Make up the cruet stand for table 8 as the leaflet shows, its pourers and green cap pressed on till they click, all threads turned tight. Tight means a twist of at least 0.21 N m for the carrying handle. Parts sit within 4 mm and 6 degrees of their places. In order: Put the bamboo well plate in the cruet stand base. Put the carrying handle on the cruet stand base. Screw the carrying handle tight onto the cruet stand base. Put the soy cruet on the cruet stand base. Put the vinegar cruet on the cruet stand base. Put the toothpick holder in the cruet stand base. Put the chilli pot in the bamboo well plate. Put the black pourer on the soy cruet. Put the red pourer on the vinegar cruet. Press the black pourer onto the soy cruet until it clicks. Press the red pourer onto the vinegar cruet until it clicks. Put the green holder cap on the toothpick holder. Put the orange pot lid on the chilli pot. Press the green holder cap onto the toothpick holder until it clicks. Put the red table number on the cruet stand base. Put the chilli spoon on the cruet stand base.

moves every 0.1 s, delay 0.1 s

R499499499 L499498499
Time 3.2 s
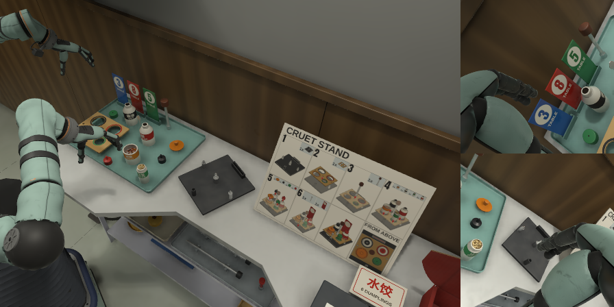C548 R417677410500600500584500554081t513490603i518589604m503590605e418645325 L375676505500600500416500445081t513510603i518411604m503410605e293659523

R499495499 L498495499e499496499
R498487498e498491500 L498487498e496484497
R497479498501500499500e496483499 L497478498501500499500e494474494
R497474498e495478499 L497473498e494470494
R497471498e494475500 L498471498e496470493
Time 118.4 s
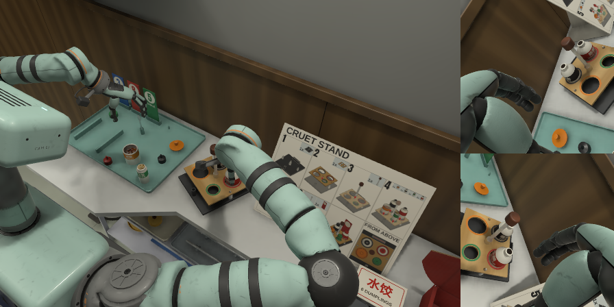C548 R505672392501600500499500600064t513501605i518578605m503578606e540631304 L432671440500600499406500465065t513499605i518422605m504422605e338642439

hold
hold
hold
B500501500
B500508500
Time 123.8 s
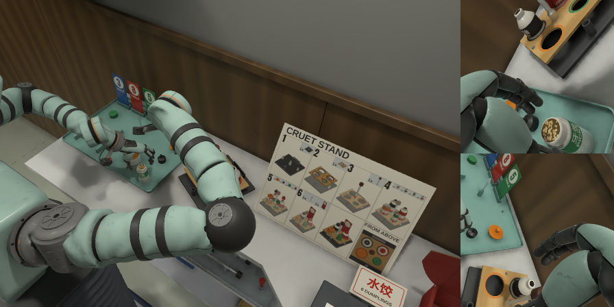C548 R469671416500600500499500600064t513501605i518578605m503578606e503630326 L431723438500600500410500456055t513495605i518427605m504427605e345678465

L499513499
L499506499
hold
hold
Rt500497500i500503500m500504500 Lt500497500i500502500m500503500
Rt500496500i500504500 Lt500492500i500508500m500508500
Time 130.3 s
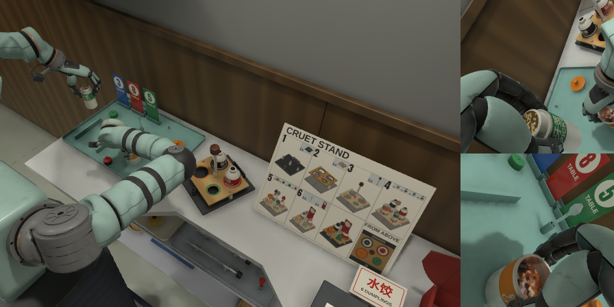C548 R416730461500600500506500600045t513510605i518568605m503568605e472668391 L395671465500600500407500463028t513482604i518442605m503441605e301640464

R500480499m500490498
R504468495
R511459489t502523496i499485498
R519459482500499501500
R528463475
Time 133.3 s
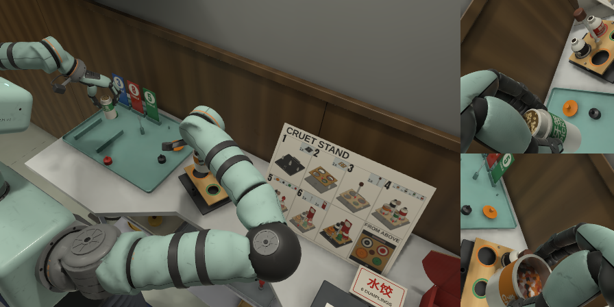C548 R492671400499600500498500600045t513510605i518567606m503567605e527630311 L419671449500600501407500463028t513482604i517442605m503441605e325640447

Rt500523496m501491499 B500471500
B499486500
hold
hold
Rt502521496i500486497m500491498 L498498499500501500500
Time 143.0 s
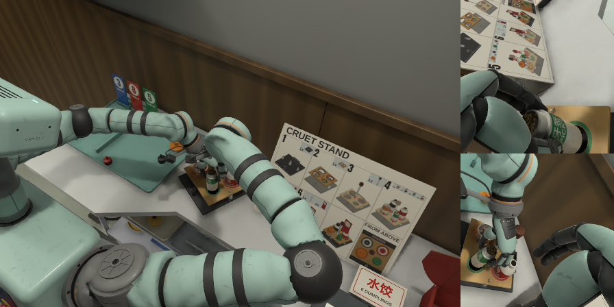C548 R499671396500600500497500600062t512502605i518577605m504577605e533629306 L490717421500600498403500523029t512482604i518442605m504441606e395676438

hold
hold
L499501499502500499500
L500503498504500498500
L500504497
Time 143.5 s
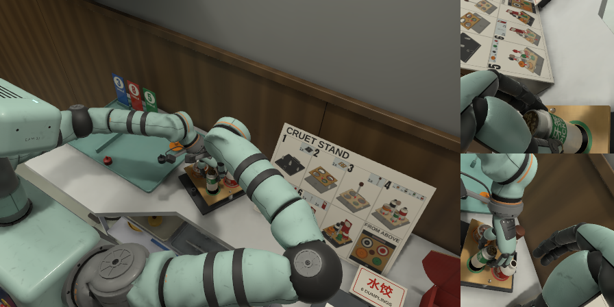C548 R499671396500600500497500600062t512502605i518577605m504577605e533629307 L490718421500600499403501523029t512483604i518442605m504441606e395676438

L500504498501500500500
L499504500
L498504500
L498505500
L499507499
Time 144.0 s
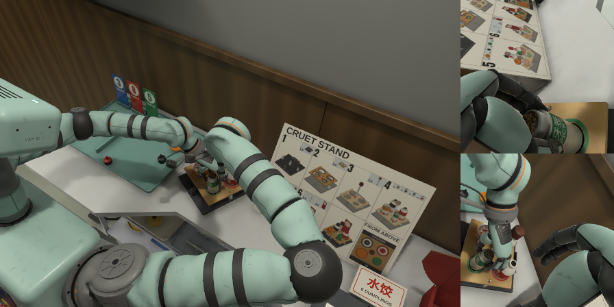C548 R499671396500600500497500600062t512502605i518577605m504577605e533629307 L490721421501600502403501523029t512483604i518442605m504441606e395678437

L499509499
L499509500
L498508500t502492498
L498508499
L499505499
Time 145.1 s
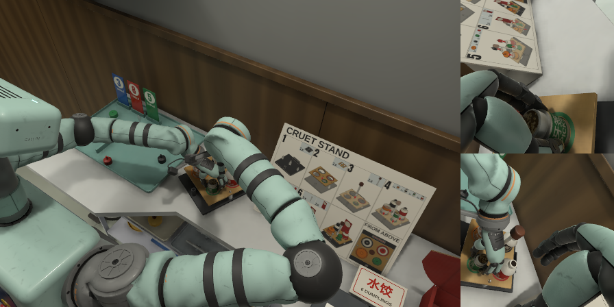C548 R499671396500600500497500600062t512502605i518577605m504577605e533629307 L490728421501600502403501523029t513483604i518442605m504441605e395682436

Lt500502500i500498500m500498500
Lt500502500i500498500m500497500
Lt500504500i500495500m500495500
Lt500508500i500489500m500490500
Lt500506500i500491500
hold
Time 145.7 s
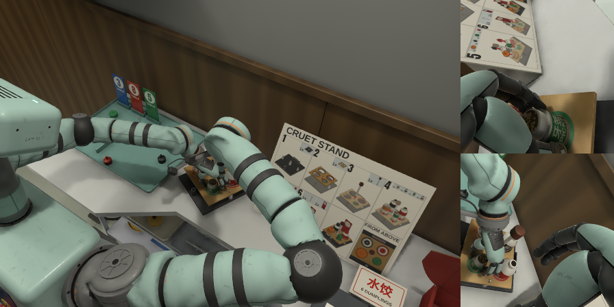C548 R499671396500600500497500600062t512502605i518577605m504577605e533629307 L490728421501600502403501523041t513488604i518435606m504434606e395682436

hold
hold
L499497499t499501500
L499489499
L499478500
L498467500
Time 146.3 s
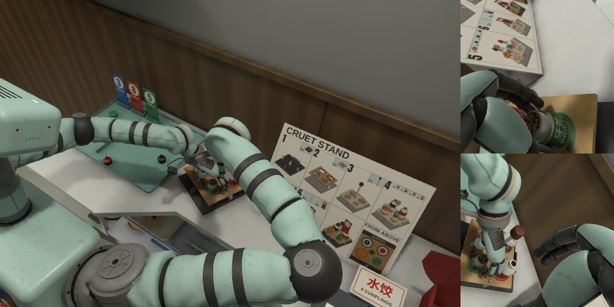C548 R499671396500600500497500600062t512502605i518577605m504577605e533629307 L490726421501600502403501523051t513492604i518430606m504429606e395681436

L497460500500499500500
L491458502500498500500
L483458506500496500500
L472463509500493500500
L463469512499490500500
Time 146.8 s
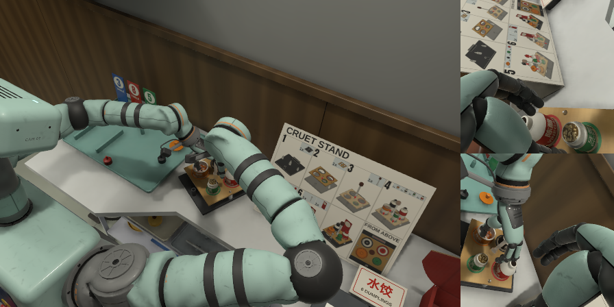C548 R499671396500600500497500600062t512502605i518577605m504577605e533629307 L487706422501600502402501520051t512493604i518430606m504429606e392669442

L458474514499489500500
L456476515499489501500
L455476516499488501500
L456476516499488500500
L456477515499489501500
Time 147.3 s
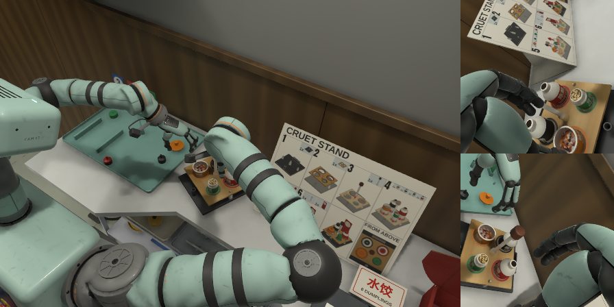C548 R499671396500600500497500600062t512502605i518577605m504577605e533629306 L465692430501600502400501499051t512493604i518430606m504429606e371659449

L455477515499488501500
L456476515500488501500
L456476515500488501500
L457477515499489501500
L459478515499489500500
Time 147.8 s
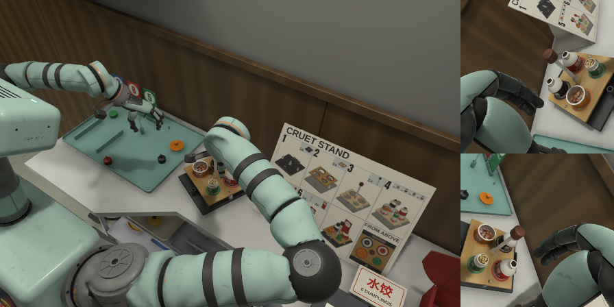C548 R498670396500600500497500600062t512502605i518577605m504577605e533629307 L441679438501600501403501477051t512493604i518430606m504429606e346647449

L466482512499491500500
L475487508499494501500
L487492504500496501500
L496496501
hold
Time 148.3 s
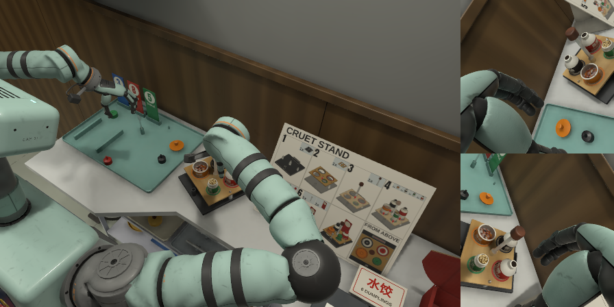C548 R498670396500600500497500600062t512502605i518577605m504577605e533629307 L425671444501600500407501463051t512493604i518430606m504429606e331639442

R500499499
hold
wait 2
L500499498
hold
hold
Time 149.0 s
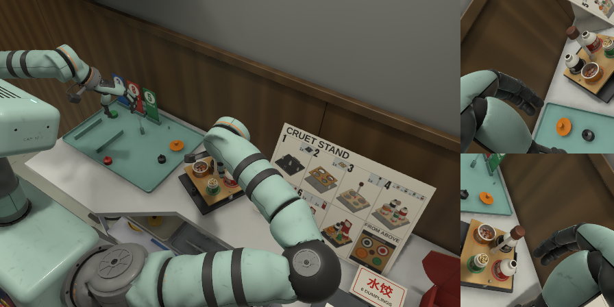C548 R498671396500600500497500600062t512502605i518577605m504577605e533629307 L426671444500600500407501463051t512493604i518429606m504429606e331639442

hold
B499506500
B496518499
B493531498
B490543498
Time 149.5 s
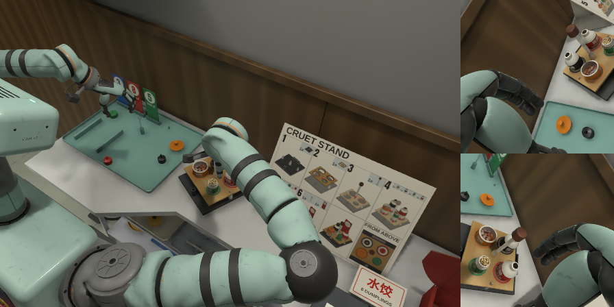C548 R494671398499600500498500600062t512502605i518577605m504577605e526629309 L421671445500600501407500463051t512493604i518429606m504429606e324639445

B488552498
B487557497
B487556497
B488552498
B491543498
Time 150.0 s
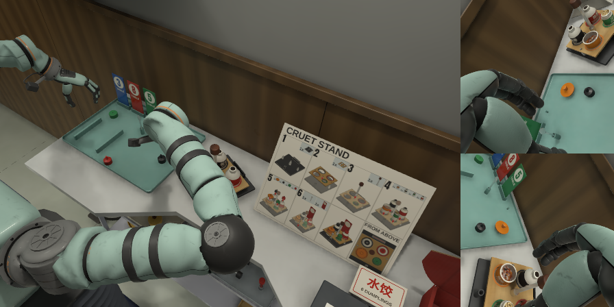C548 R465670408501600500498500600062t512502605i518577605m504577605e503629317 L393671456501600500407501464051t512493604i518430606m504429606e302639454

B493532499
B496518499
hold
hold
hold
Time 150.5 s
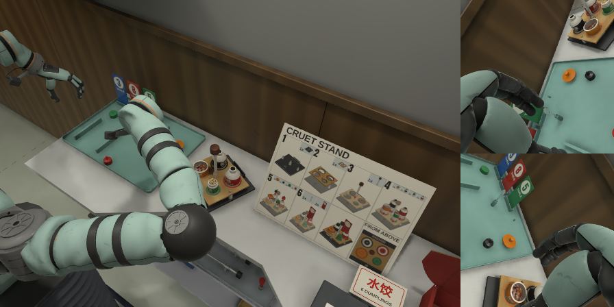C548 R456671411500600500499500600062t512502605i518577605m504577605e489629321 L384671460500600500407500464051t512493604i518429606m504429606e289639461

hold
hold
hold
hold
hold
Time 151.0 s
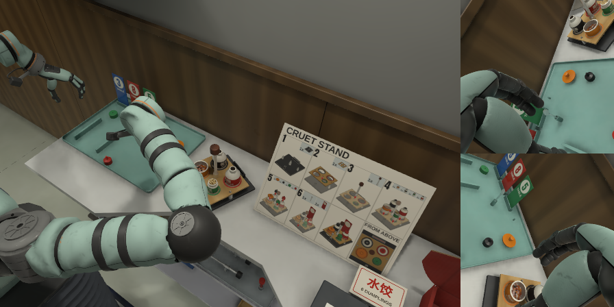C548 R455670411500600500499500600062t512502605i518577605m504577605e489629321 L383671460501600500407501464051t512493604i518430606m504429606e289639460

hold
L509505498t500499500m500501500
L518513499
L527520500
L535525500
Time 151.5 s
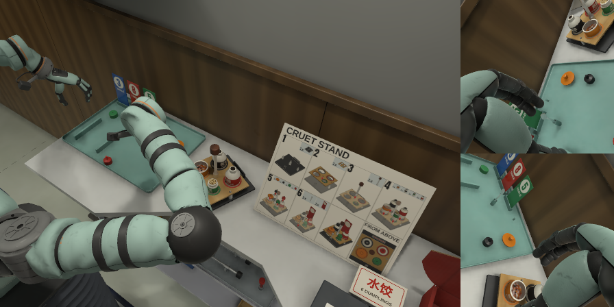C548 R456671411500600500499500600062t512502605i518577605m504577605e489629321 L389675460500600500407500464050t512492604i518429606m504430606e293641462

L539528499
L539529498
L539528498i500501500
L539528499
L539529499
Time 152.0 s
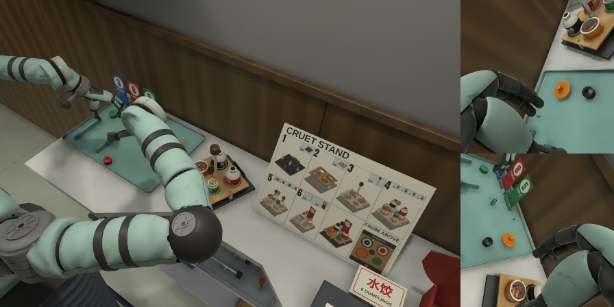C548 R456671411500600500499500600062t512502605i518577605m504577605e489629321 L411692460500600500407500464050t513492604i518430606m504430606e314653468

L539529499
L539529499
L539529499
L539529499
L536529499
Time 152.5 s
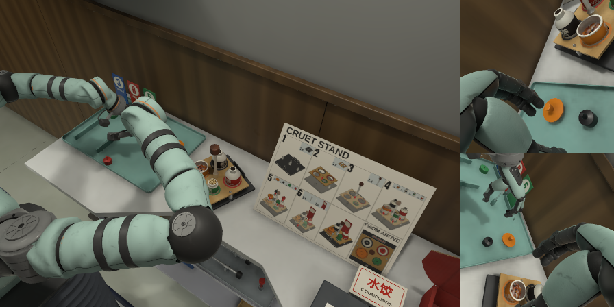C548 R456671411500600500499500600062t512502605i518577605m504577605e489629321 L433709460500600500407499464049t513492604i518430606m504430606e335665465

L526531499
L515533500
L506529500
L501522500
L499511500500501500500
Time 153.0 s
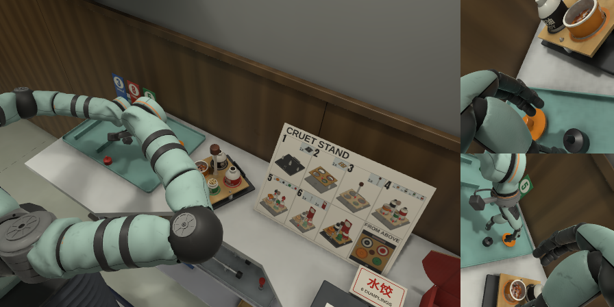C548 R456671411500600500499500600062t512502605i518577605m504577605e489629321 L444726460500600500407500464049t513492604i518430606m504430606e347675458

L498503500
hold
hold
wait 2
L498498500
L498498501
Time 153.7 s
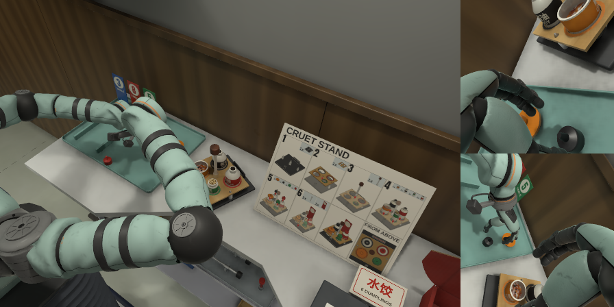C548 R456671411500600500499500600062t512502605i518577605m504577605e489629321 L443728460500600500406500465049t513492604i518430606m504430606e348677457

hold
hold
hold
L498505499500499499500
L497512498
L497517498
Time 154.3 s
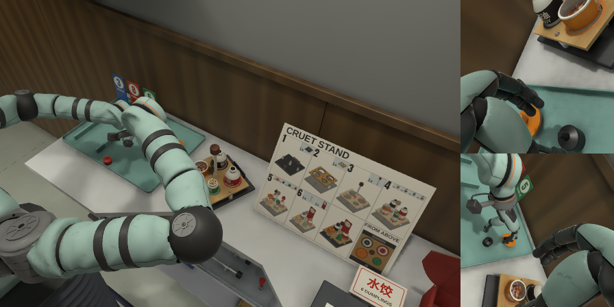C548 R456671411500600500499500600062t512502605i518577605m504577605e489629321 L443730460500600500407500464049t513492604i518430606m504430606e347679457

L498520499
L499518499
L499512499
L498505500
hold
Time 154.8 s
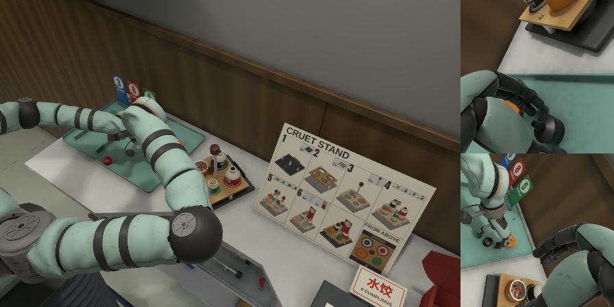C548 R456671411500600500499500600062t512502605i518577605m504577605e489629321 L443739460500600500407500464049t513492604i518430606m504430606e347683454

hold
hold
Rt500505500i500494500m500495500 Lt500494500i500505500m500506500
Lt500488500i500511500m500511500
Ri500495500m500495500 Lt500488500i500512500m500512500
Rt500501500m500499500 Lt500489500i500511500m500511500
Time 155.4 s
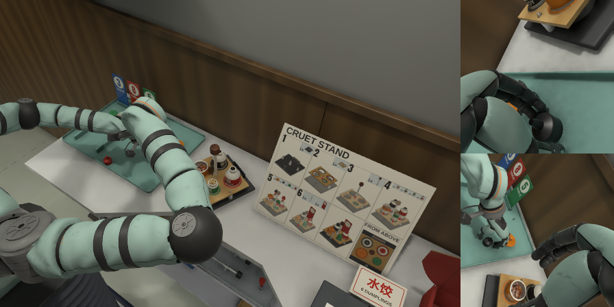C548 R456671411500600500499500600054t513506605i518571605m504573606e489629321 L443739460500600500407500464034t513484604i518438606m504437606e347683455

Rt500506500i500496500m500498499 Lt500497500m500506500
Rt501500500i500499500m500499500 Lt500501500i500502499m500501499
Rt500504500i500497500m500498500 L499499499t501496499i500503499m500501499
Rt500499500i500501500m500499500 Lt501490498i499505499m500502499
Rt499500500 L499492500i499505499
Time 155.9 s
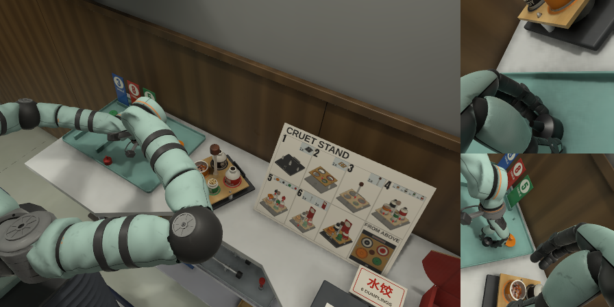C548 R456671411500600500499500600048t513509605i518568605m504570605e489629321 L443739460500600500407500464025t513481605i518444605m504444605e347683454

Rt500499500 L499480500t501490498i500507498m500504499
R494501503500501500500 L495468500i500508498
R486507508500503500500 L487460500t501492498i500506498
R478514516500505500500 L477458500i499505499
R470520523500507500500 L467460501i499506499
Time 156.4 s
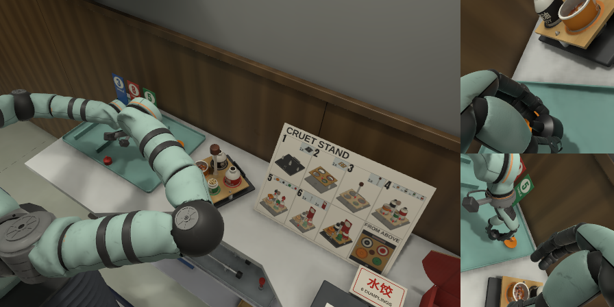C548 R452673414500600500502500600049t513508605i518569605m504570605e489630325 L440725460501600500407501464023t513480604i518445605m504444605e344678458

R465523526500508499500 L462461501t500490498e467476516
R464524526501509499500 L460461501i500507498e466474514
R464524526501509500500 L460462500e465474511
R464524526501508500500 L460462499
R465524526500508500500 L460462500t501489498
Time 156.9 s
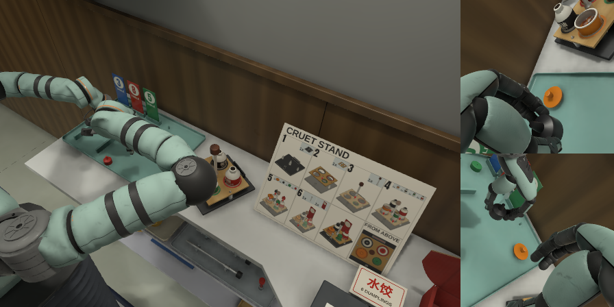C548 R434687428500600500518500598049t513508605i518570605m504570605e486634352 L419704460501600501407501464023t512480604i518445605m503444605e326665466

R465525526500509500500 L460462500
R465526526501509500500 L461462500
R465525526501509500500 L461462500
R465524526501509500500 L461462500
R465525526501508500500 L462463499
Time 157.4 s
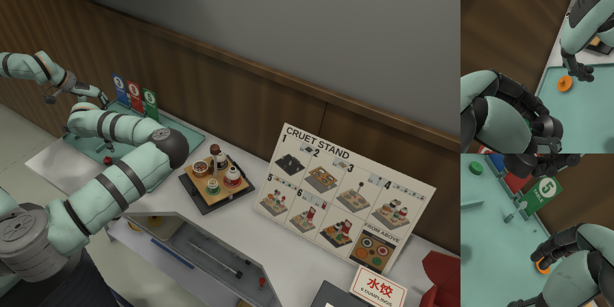C548 R415702443500600500534500594049t513508605i518570605m504570605e470641379 L398684461501600500407501464023t512480604i518445605m503444605e305650466

R466525526501508500500 L468467499
R466525526501509501500 L476475499
R472527521500508501500 L486484499
R481531514500505500500 L495493499
R490532507501503500500 L500497499
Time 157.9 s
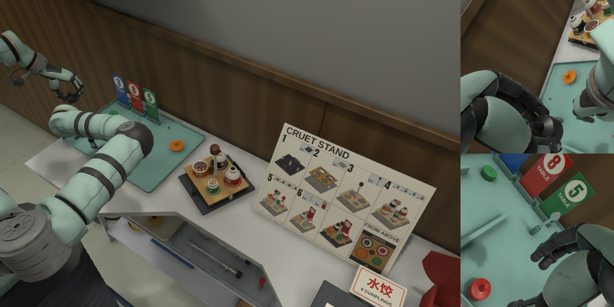C548 R397717457500600499548501588049t513508605i518570605m504570605e448652395 L384671461501600500407501464023t512480604i518445605m503444605e290639461

R497527502
R501517499
R501507498
hold
R500498499
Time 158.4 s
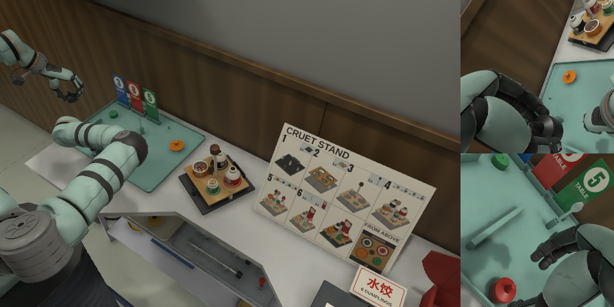C548 R395728458500600500549500587049t513508605i518570605m504570605e442661397 L384671461501600500407500464023t512480604i518445605m503444605e289639461

hold
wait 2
R502498498 L502499497
hold
R501498498 L501498498
hold
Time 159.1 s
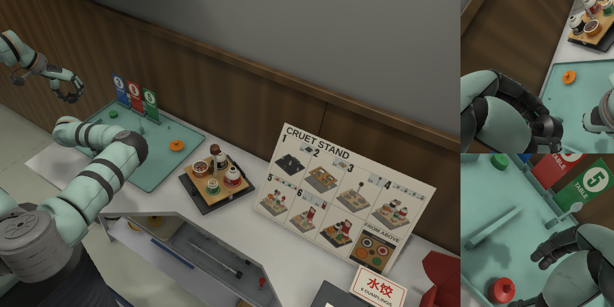C548 R396728458500600500549500587049t513508605i518570605m504570605e443661396 L385671461500600500407500464023t512480604i518445605m503444605e290639461

Lt502490497
hold
R499504499
R497511499 Lt501492499i500504499m500502500
R497517498500499500500
